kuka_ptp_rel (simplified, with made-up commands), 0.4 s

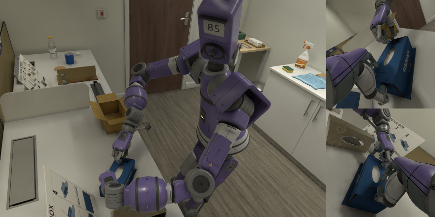R joints 75 37 -96 108 24 -35 49, 436 25 911, 14 17 -97, 64 73 22, 5, tips 17 33 106, 18 61 107, 6 44 74, -10 40 66. L joints 53 33 -39 64 99 -70 -81, 502 144 888, 3 -27 -96, -12 95 -28, 33, tips 16 -14 108, 15 -79 110, 6 -43 74, -10 -40 66. Torso joints 514. Base. Camera 539 805 1769, -28 -77 -57, -95 29 8

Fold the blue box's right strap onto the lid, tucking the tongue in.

R: PTP_REL {A1 -0.17, A2 0.25, A3 0.01, A4 0.09, A5 -0.14, A6 0.15, A7 -0.05}
R: GRIP(4.4)
L: GRIP(31.6)
L: SET_thumb({thumb_x 0.8, thumb_y -0.5, thumb_z 1.2})
